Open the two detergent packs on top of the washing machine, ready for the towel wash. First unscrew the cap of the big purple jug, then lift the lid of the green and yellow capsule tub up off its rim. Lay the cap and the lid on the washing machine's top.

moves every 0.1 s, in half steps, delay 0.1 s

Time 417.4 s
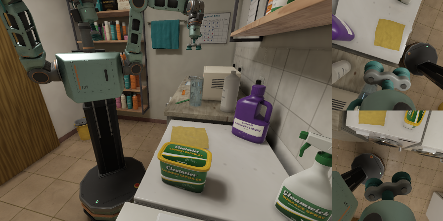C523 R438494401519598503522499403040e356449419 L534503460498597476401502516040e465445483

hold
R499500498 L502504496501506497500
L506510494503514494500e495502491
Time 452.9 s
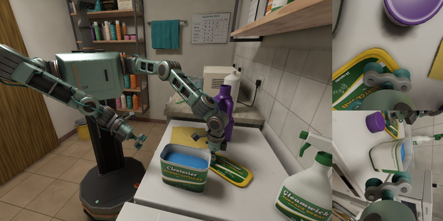C523 R475587376581547464545412487040e375511375 L548613382500600500517500599040e503528440

hold
hold
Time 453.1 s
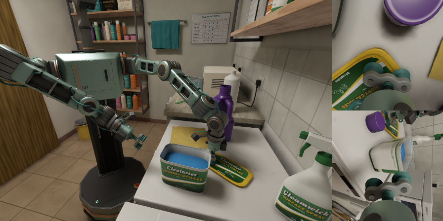C523 R475587376581547464545412487040e375511375 L548614382500600501517499599040e503528440

L500496500
L500486500
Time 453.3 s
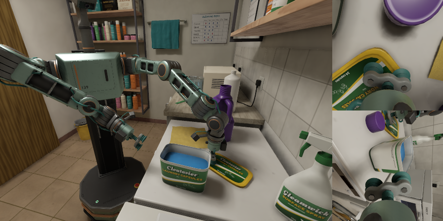C523 R475587376581547464545412487040e375511375 L548613382500600501517499599040e503527440

L499468503495500496500
L494444506488500491500
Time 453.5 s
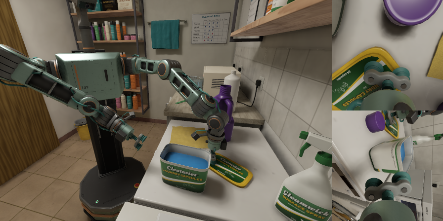C523 R475587375581547464545412487040e375511375 L548611383501600499517500599040e503523440

L487426514479500484500
L481420523469502474500
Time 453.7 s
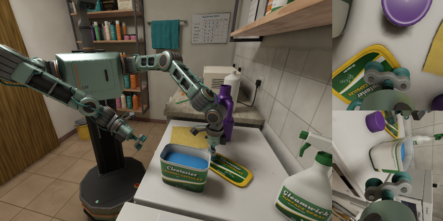C523 R475587375581547465545412487040e375511375 L547603384506599492517507598040e505510444

L476424527462502469500
L473432529461500467500
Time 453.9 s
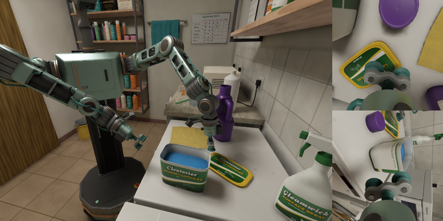C523 R475587376581547464545412487040e375511375 L545595387518596478519518596040e506496452

L476436530461500467500
L477442529461500467500
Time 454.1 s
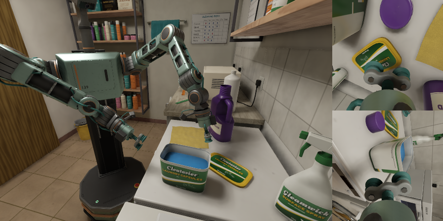C523 R475587376581547464545412487040e375511375 L542588390529589465522530593040e507486459

R500500500 L475446526461500467500
L477452525463500471500
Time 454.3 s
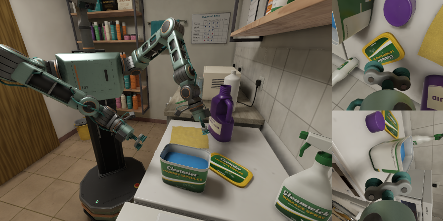C523 R475587376581547464545412487040e375511375 L540582393540579452526540588040e507481465

L484462521471502477500
L491476512482500485500
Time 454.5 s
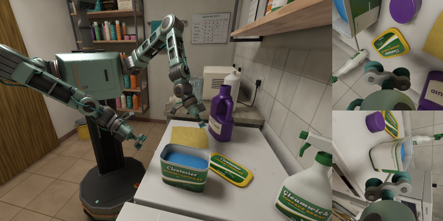C523 R475587376581547464545412487040e375511375 L538578395546569444530547583040e507478469

L494488506491500492500
L498496501495500496500
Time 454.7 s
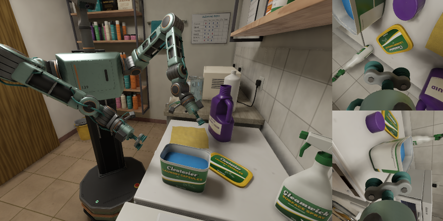C523 R475587376581547464545412487040e375511375 L537576396548565441532549581040e507477470

hold
hold
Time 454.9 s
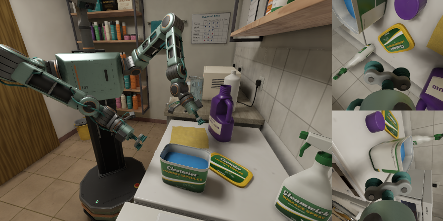C523 R475587376581547464545412487040e375511375 L537576396549564441532550580040e507477470

hold
hold
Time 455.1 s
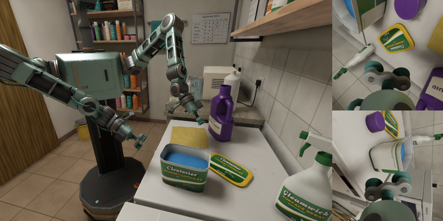C523 R475587376581547464545412487040e375511375 L537576396549564441532550580040e507477470

hold
hold
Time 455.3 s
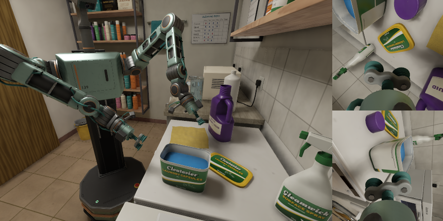C523 R475587376581547464545412487040e375511375 L537576396549564441532550580040e507477470

hold
hold
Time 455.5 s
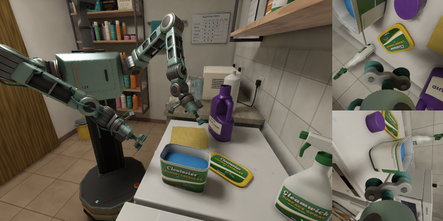C523 R475587376581547464545412487040e375511375 L537576396549564441532550580040e507477470

hold
hold
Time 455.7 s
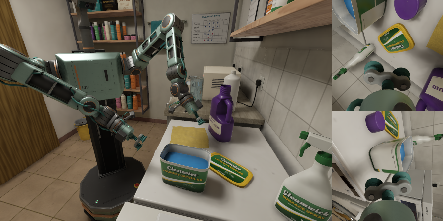C523 R475587376581547464545412487040e375511375 L537576396549564441532550580040e507477470

hold
hold
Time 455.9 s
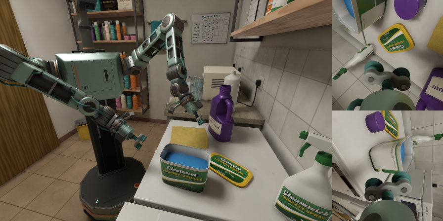C523 R475587376581547464545412487040e375511375 L537576396549564441532550580040e507477470

hold
hold
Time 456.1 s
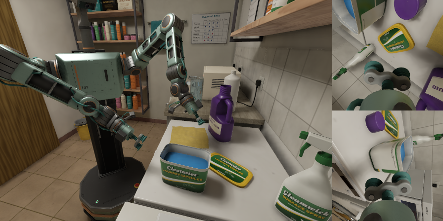C523 R475587376581547464545412487040e375511375 L537576396549564441532550580040e507477470

hold
hold
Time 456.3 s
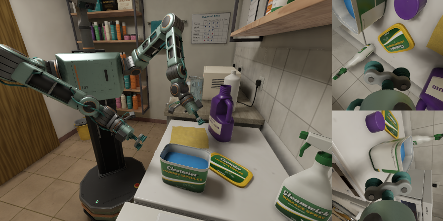C523 R475587376581547464545412487040e375511375 L537576396549564441532550580040e507477470

done
